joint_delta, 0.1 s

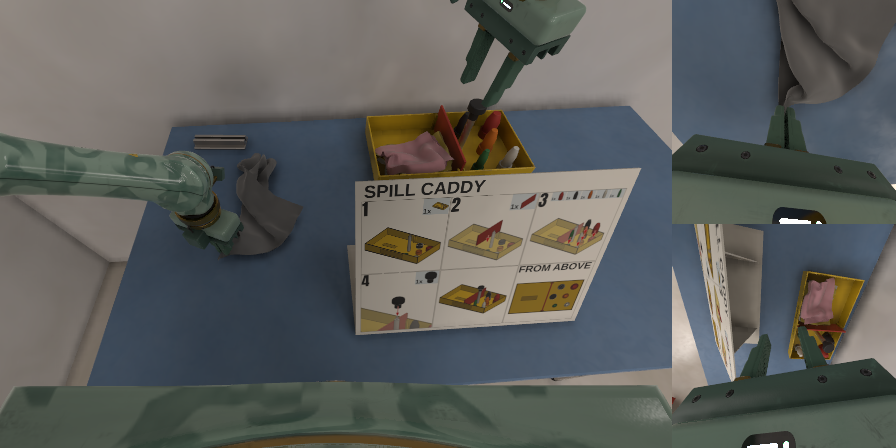R joints 122 39 -111 98 -104 98 -90, 493 -199 350, 13 0 -99, 90 42 11, 39. L joints 88 43 -121 104 94 -68 -115, 408 230 44, 1 1 -100, -35 -94 -1, 2. Torso joints 422. Base. Head 0 57. Camera 109 -1 596, 54 0 -84, 0 -100 0

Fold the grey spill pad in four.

L500500500500500500499499 B481540488
